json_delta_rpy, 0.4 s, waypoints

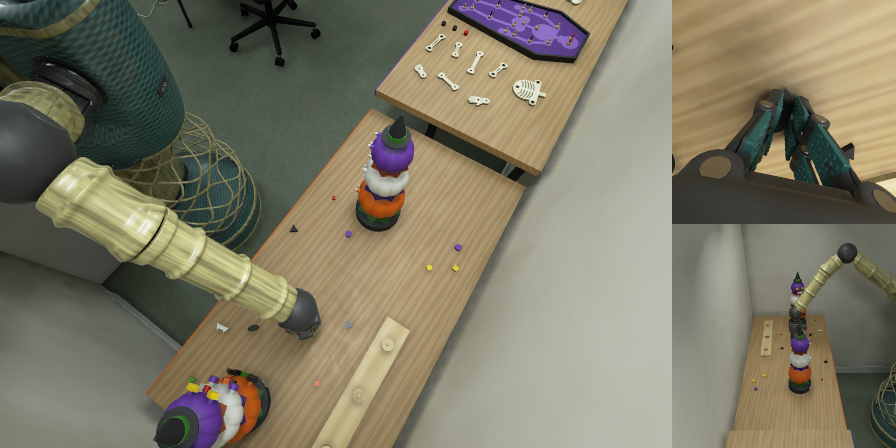R 710 -565 29, 0 0 -100, 90 44 0, 14. Base. Camera 809 -649 947, -7 38 -92, 99 15 -1

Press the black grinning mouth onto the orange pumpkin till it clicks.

{"arm": {"position": {"x": 1.1, "y": 14.4, "z": 47.2}, "rotation": {"roll": -5.5, "pitch": -7.7, "yaw": 16.0}, "grip": 0.07}, "base": {"forward": -0.2, "left": 0.0, "turn_left": 0.0}}
